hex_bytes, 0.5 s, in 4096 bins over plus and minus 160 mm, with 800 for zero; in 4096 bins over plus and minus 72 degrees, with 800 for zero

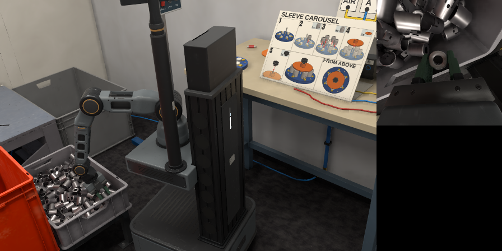R -515 1151 1402, 35 94 1, 73 -28 63, 33. Base. Camera 1543, -5 50 87, 100 9 0

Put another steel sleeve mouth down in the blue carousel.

7DB7FE751800800800FFF800800800
